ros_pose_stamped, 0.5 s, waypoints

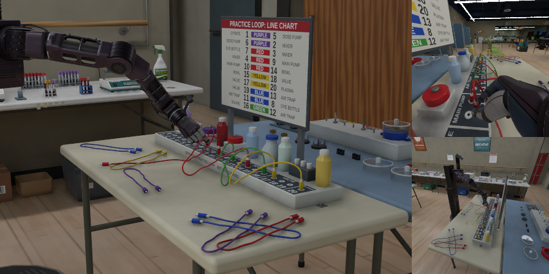R 555 -499 80, 56 -36 -75, -49 -87 5, 2, tips 11 29 105, 13 48 105, 5 38 52, -9 36 47, -18 35 43. Base. Camera -748 -1842 526, 68 70 -22, 72 -70 0
pose: {position: {x: 0.5553, y: -0.4988, z: 0.0804}, orientation: {x: 0.907, y: -0.230, z: 0.335, w: 0.111}}
gripper: {position: 0.0016}
thumb: {thumb_x: 0.0114, thumb_y: 0.0290, thumb_z: 0.1049}
index: {index_x: 0.0133, index_y: 0.0484, index_z: 0.1053}
middle: {middle_x: 0.0053, middle_y: 0.0382, middle_z: 0.0522}
ring: {ring_x: -0.0087, ring_y: 0.0364, ring_z: 0.0466}
little: {little_x: -0.0184, little_y: 0.0353, little_z: 0.0428}
base: {forward: 0.0000, left: 0.0000, turn_left: 0.000}

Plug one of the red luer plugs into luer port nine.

pose: {position: {x: 0.5682, y: -0.5046, z: 0.0751}, orientation: {x: 0.907, y: -0.226, z: 0.332, w: 0.122}}
gripper: {position: 0.0000}
thumb: {thumb_x: 0.0128, thumb_y: 0.0436, thumb_z: 0.0998}
index: {index_x: 0.0158, index_y: 0.0349, index_z: 0.1003}
ring: {ring_x: -0.0090, ring_y: 0.0357, ring_z: 0.0470}
little: {little_x: -0.0180, little_y: 0.0345, little_z: 0.0429}
